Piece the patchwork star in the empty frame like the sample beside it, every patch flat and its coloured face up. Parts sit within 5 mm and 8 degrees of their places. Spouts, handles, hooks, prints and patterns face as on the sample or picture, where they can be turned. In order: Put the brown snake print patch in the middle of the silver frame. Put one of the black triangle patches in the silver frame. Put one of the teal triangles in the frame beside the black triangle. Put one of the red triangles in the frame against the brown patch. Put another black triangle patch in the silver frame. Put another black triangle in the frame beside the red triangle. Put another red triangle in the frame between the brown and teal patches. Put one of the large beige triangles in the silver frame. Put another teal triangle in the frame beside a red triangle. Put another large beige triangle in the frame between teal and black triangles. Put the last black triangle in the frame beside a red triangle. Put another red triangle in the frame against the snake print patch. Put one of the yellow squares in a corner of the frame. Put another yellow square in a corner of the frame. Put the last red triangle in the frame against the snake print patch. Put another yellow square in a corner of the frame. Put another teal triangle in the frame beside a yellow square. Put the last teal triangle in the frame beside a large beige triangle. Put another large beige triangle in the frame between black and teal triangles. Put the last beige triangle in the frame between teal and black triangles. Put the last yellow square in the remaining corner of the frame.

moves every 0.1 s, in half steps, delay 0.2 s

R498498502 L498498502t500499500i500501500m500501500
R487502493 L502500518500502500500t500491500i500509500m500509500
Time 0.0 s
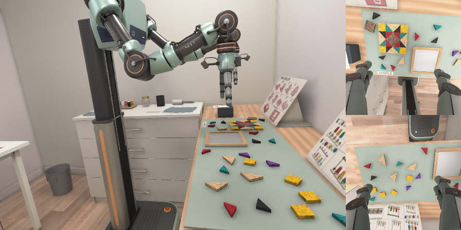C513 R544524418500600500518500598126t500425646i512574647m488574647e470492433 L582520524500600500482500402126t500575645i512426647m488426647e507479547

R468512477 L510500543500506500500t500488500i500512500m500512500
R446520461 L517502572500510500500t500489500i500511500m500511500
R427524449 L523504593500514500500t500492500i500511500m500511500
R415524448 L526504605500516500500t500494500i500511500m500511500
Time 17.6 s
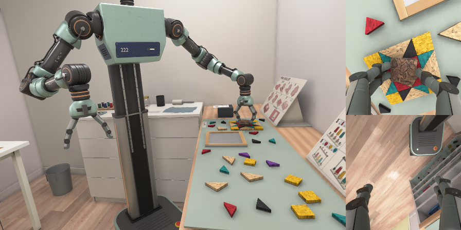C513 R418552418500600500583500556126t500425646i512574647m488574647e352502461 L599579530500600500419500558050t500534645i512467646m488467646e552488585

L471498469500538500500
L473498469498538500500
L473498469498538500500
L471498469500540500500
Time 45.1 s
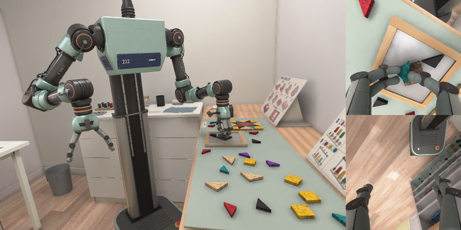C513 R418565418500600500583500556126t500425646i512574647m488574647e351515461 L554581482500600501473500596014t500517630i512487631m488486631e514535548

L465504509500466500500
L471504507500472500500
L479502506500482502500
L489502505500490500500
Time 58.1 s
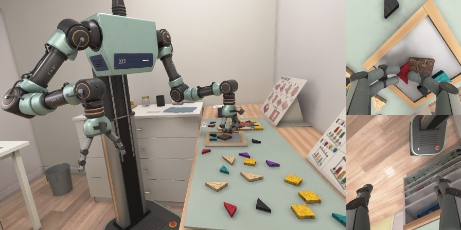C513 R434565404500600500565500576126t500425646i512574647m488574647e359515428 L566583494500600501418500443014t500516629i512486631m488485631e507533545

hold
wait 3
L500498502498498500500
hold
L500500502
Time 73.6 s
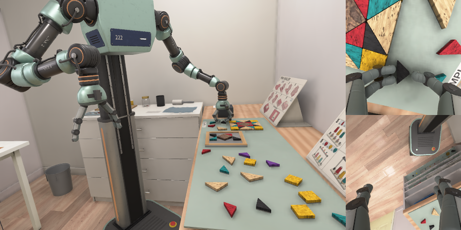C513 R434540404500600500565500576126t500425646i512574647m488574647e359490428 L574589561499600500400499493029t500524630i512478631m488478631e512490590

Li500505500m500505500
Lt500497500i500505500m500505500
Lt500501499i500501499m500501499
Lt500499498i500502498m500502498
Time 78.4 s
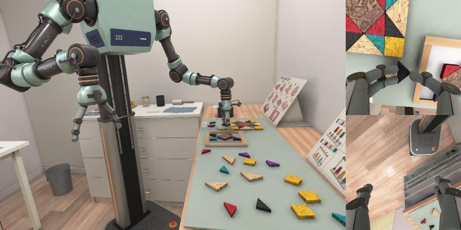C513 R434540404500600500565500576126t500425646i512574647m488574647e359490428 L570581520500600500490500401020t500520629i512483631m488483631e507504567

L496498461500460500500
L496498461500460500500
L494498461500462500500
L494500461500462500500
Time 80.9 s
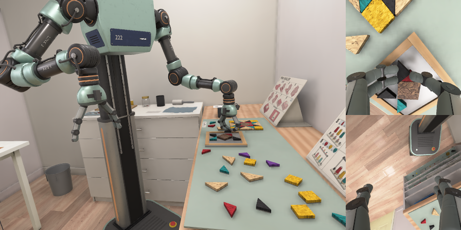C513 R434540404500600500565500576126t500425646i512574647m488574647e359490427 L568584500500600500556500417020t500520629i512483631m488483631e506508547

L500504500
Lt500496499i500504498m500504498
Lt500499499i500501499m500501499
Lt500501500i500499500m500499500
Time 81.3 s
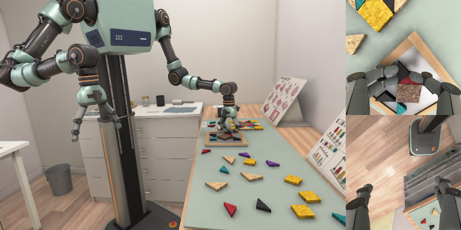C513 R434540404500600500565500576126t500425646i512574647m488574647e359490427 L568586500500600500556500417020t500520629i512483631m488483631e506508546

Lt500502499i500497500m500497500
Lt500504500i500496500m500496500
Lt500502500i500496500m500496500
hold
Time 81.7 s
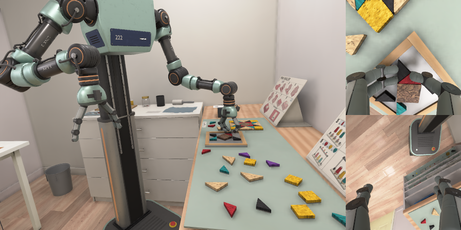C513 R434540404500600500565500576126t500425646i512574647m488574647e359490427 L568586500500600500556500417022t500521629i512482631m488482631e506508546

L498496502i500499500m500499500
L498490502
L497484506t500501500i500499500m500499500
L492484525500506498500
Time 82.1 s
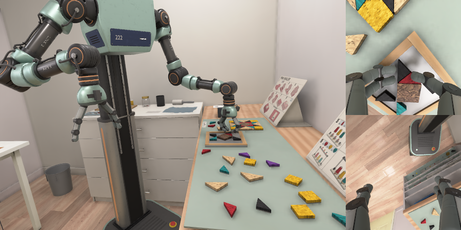C513 R434540404500600500565500576126t500425646i512574647m488574647e359490427 L568585500500600500556500417027t500523629i512478631m488478631e506508546

L485486551500514498500
L474492578500520500500
L471496598500524502500
L468500605500528502500
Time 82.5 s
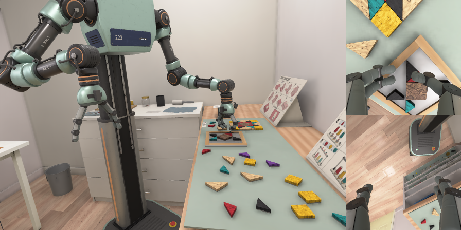C513 R434540403500600500565500576126t500425646i512574647m488574647e359490427 L566582506501600500551500414029t500524629i512478631m488478631e504508552

L468500605498528500500
L468500601498526500500
L466500599500526500500
L472506586500524500500
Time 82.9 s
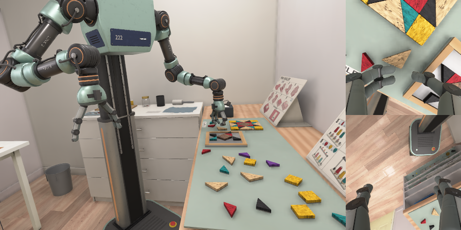C513 R434540404500600500565500576126t500425646i512574647m488574647e359490427 L559582528500600500533499406029t500524629i512478631m488478631e500503574

L477514572500520500500
L486512545500512500500
L492508523502506500500
hold
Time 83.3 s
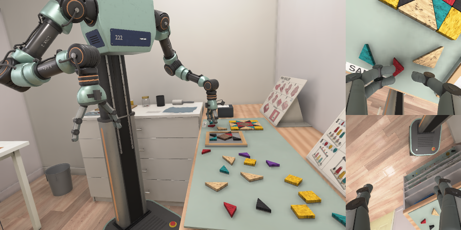C513 R434540404500600500565500576126t500425646i512574647m488574647e359490427 L554584545500600499517499402029t500524629i512478631m488478631e499494592

hold
hold
hold
L500508500
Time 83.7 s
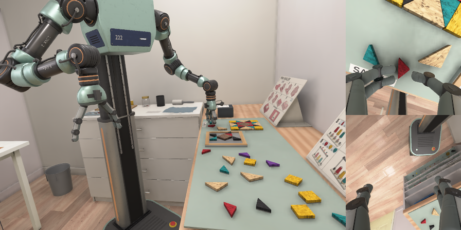C513 R434540404500600500565500576126t500425646i512574647m488574647e359490428 L553585546500600500516500401029t500524629i512478631m488478631e499492593

L500518500
L498522500
L498518500500502500500t500495500i500504500m500505500
L498510500i500505500
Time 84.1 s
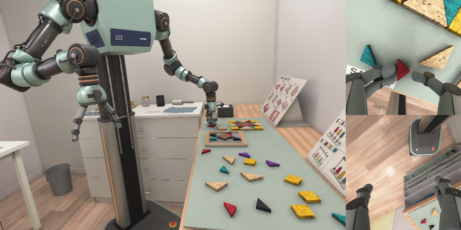C513 R434540404500600500565500576126t500425646i512574647m488574647e359490428 L553588546500600500516500401029t500524629i512478631m488478631e498494592

Lt500495500i500505500m500505500
L500498502i500505500m500505500
Lt500501499i500501499m500501499
Lt500499498i500502498m500502498
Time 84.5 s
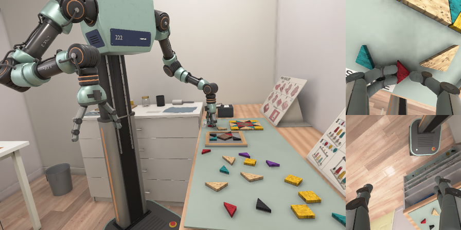C513 R434540404500600500565500576126t500425646i512574647m488574647e359490428 L553589546500600500515500401021t500520630i512481631m488482631e498495590

Lt500498498
Lt500496499i500503499m500503499
Lm500504499
L498496500t500495498i500504499
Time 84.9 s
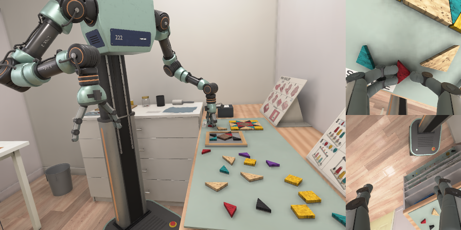C513 R434540404500600500565500576126t500425646i512574647m488574647e359490428 L553589546500600500515500401020t500520629i512483630m488483630e498495590

L498494500m500505499
L500490502500504500500t500494497
L500486502500510500500i500505498m500505498
L498480496500520500500
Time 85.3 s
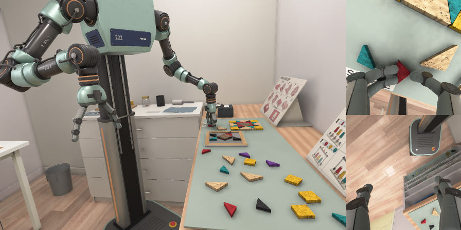C513 R434540404500600500565500576126t500425646i512574647m488574647e359490428 L553589546500600500515500401020t500520629i512483630m488483631e498495590

L497476490500530502500
L498472476500536500500
L498474460500538500500
L496480437500538500500
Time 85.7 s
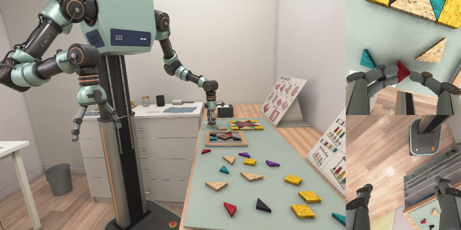C513 R434540404500600500565500576126t500425646i512574647m488574647e359490428 L553585545499600500498500400020t500520630i512483631m488483631e499493592

L496488417498538500500
L495494407500536500500
L493498405500538500500
L493498403500538500500
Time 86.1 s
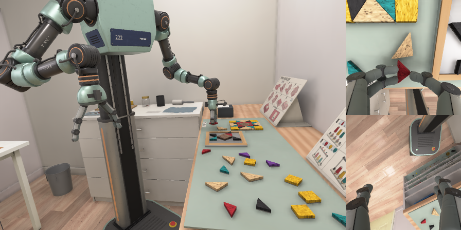C513 R434540404500600500565500576126t500425646i512574647m488574647e359490428 L553581533500600500475500403020t500520630i512483631m488483631e497499584

L493498405500538500500
L495498405500538500500
L495498405500538500500
L495500407500536500500
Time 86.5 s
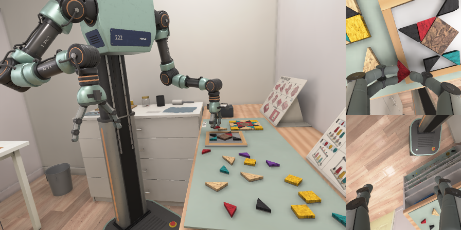C513 R434540404500600500565500576126t500425646i512574647m488574647e359490428 L551581510500600500446500416020t500520630i512483631m488483631e493508564

L495500407500538500500
L494500419500536500500
L494502437498530500500i500504499
L496504461498522500500
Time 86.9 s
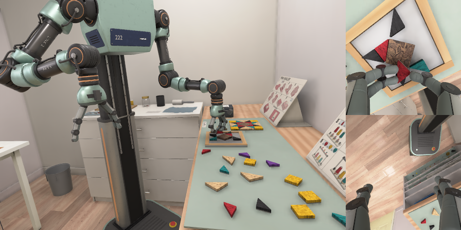C513 R434540404500600500565500576126t500425646i512574647m488574647e359490428 L551581490499600500425500433020t500520630i512483631m488483631e491511544

L498504478498514500500
L501502492
L500502498
hold
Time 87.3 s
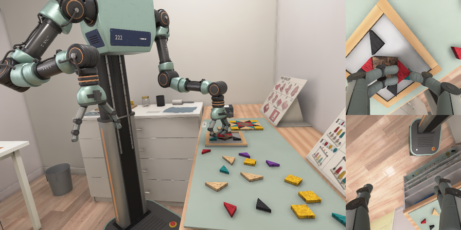C513 R434540404500600500565500576126t500425646i512574647m488574647e359490427 L550582482499600500417499445020t500520630i512483631m488483631e492510534

hold
hold
L500502502500500498500
L500506502
L500510502
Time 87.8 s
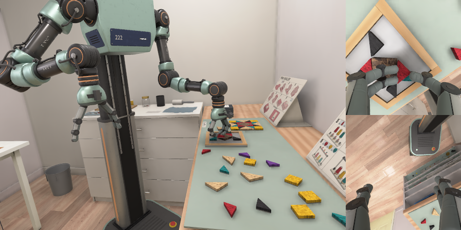C513 R434540404500600500565500576126t500425646i512574647m488574647e359490427 L550583482499600500417499445020t500520630i512483631m488483631e492510534

L500510502
L499508506
L499506508
L499504508
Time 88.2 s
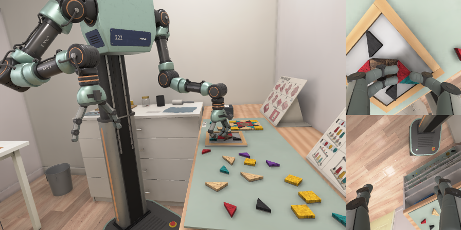C513 R434540404500600500565500576126t500425646i512574647m488574647e359490427 L550585482500600500417500445020t500520630i512483631m488483631e492510534

Lt500496498i500503499m500504498
Lt500498499i500501499m500501499
L500496502t500501500i500499500m500499500
Lt500502500i500498500m500498500
Lt500504500i500496500m500496500
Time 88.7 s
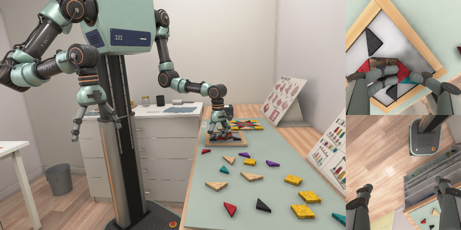C513 R434540404500600500565500576126t500425646i512574647m488574647e359490427 L550586483500600500417500445020t500520630i512483631m488483631e492510534

Lt500502500m500496500
hold
L498498502
L498488502
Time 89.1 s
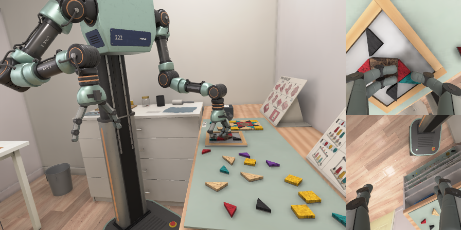C513 R434540404500600500565500576126t500425646i512574647m488574647e359490427 L550586483500600500417500445026t500523630i512480631m488480631e492510534

L498480502500502500500
L500482502
hold
L500496502
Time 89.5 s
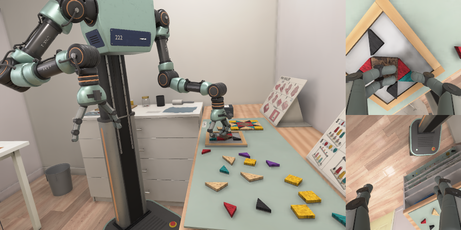C513 R434540404500600500565500576126t500425646i512574647m488574647e359490427 L550584483500600500416500445027t500523629i512479631m488479631e491510535

hold
hold
hold
L505498527500496500500t500507501i500493500m500493500
L513498553500494500500
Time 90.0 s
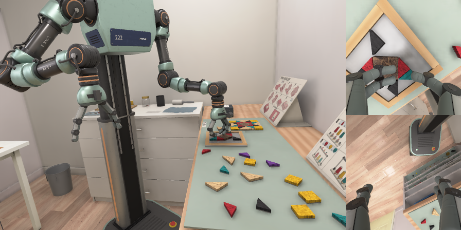C513 R434540404500600500565500576126t500425646i512574647m488574647e359490427 L550583483500600500416500445027t500523629i512479631m488479631e491510535

L520498580500492500500t500505500
L523498595500492500500
L526500605500490500500
L526500603500490500500
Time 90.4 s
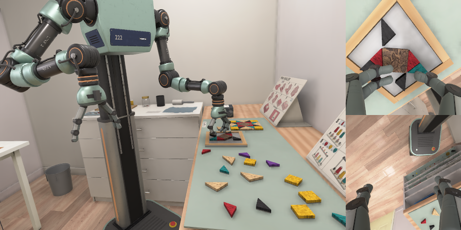C513 R434540403500600500565500576126t500425646i512574647m488574647e359490427 L552582492500600500418500442039t500529630i512473631m488472631e493511543

L526498603500490500500
L524500601500490500500
L520506586500492500500
L517514572500494500500
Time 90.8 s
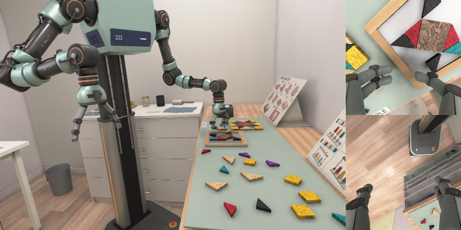C513 R434540404500600500565500576126t500425646i512574647m488574647e359490427 L558582514500600500423500437041t500529630i512472631m488472631e498508563

L512512545500496500500
L506508523
L499502506
hold
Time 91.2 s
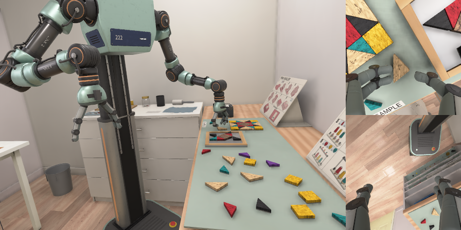C513 R434540404500600500565500576126t500425646i512574647m488574647e359490427 L562584528500600500425500433041t500529630i512472631m488472631e502503575

hold
hold
L500508502
L500518502498498500500
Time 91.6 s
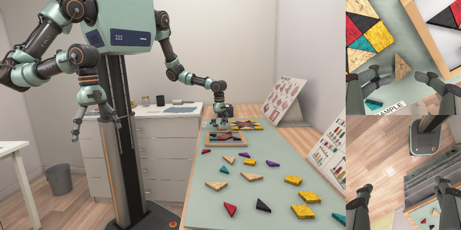C513 R434540404500600500565500576126t500425646i512574647m488574647e359490428 L562585529500600500426500433041t500529630i512472631m488472631e502503575

L498522500
L498518500500500500500t500494500i500505500m500505500
Lt500493500
Li500505500m500506500
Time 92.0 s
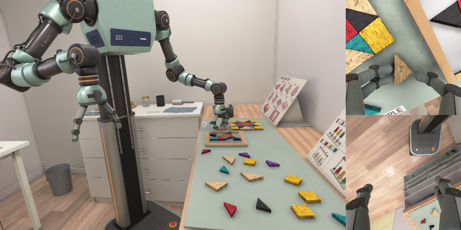C513 R434540404500600500565500576126t500425646i512574647m488574647e359490428 L562588529500600500426500432041t500529630i512472631m488472631e502503574

Lt500502500m500502500
Lt500501499i500502499m500502499
Lt500499498m500502499
Li500502499m500502499
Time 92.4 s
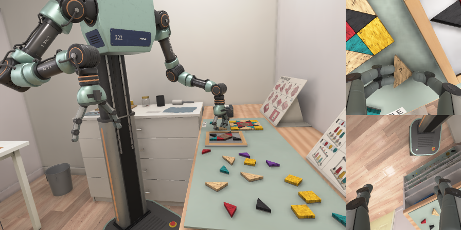C513 R434540404500600500565500576126t500425646i512574647m488574647e359490428 L562589529500600500426500433032t500525630i512477631m488476631e502504573

Lt500497499i500503499m500503499
hold
L498498502
L498496502t500496498m500503499
L500490502500496500500i500503499m500504499
L500484500500490500500t500495498i500504499
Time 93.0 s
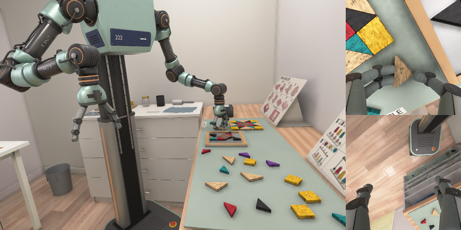C513 R434540404500600500565500576126t500425646i512574647m488574647e359490428 L562589529500600500426500433031t500526629i512478630m488477630e502504573

L498478496500482500500
L499474490500474500500
L498472478500468500500
L498474460498466500500
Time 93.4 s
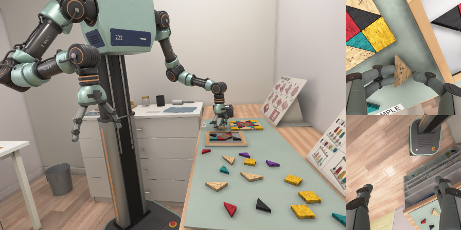C513 R434540404500600500565500576126t500425646i512574647m488574647e359490428 L562587529500600500429500429031t500525629i512478631m488477631e502503574

L497480447500466500500
L498488442500466500500
L498494442500466500500
L496498441500466500500
